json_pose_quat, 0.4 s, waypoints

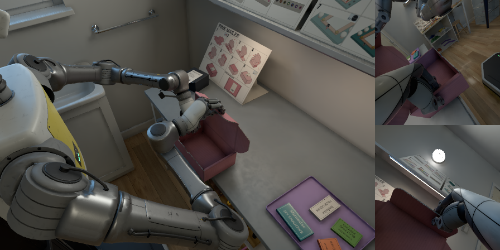R 597 -30 1058, 84 1 -54, 54 1 84, 0, tips 18 45 134, 26 58 136, 6 59 135, -12 60 131. L 556 110 856, 0 0 -100, 5 100 0, 4, tips 16 -35 133, 25 -55 135, 6 -54 134, -11 -53 131. Base. Camera 212 -545 1637, 32 63 -71, 86 -51 -7
{"right": {"position": [0.597, -0.030, 1.058], "rotation": [0.339, 0.617, 0.623, 0.341], "gripper": 0.000, "thumb": [0.018, 0.045, 0.134], "index": [0.026, 0.058, 0.136], "middle": [0.006, 0.059, 0.135], "ring": [-0.012, 0.060, 0.131]}, "left": {"position": [0.556, 0.110, 0.856], "rotation": [0.001, 0.025, 1.000, 0.000], "gripper": 0.004, "thumb": [0.016, -0.035, 0.133], "index": [0.025, -0.055, 0.135], "middle": [0.006, -0.054, 0.134], "ring": [-0.011, -0.053, 0.131]}, "base": [0.000, 0.000, 0.000]}

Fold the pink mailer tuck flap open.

{"right": {"position": [0.596, -0.030, 1.036], "rotation": [0.354, 0.609, 0.615, 0.355], "thumb": [0.018, 0.044, 0.134], "index": [0.026, 0.059, 0.136], "middle": [0.006, 0.060, 0.135], "ring": [-0.012, 0.061, 0.132]}, "left": {"position": [0.557, 0.110, 0.856], "rotation": [0.000, 0.027, 1.000, 0.000], "gripper": 0.000, "thumb": [0.009, -0.072, 0.116], "index": [0.020, -0.035, 0.126], "middle": [0.006, -0.046, 0.129], "ring": [-0.011, -0.048, 0.128]}}
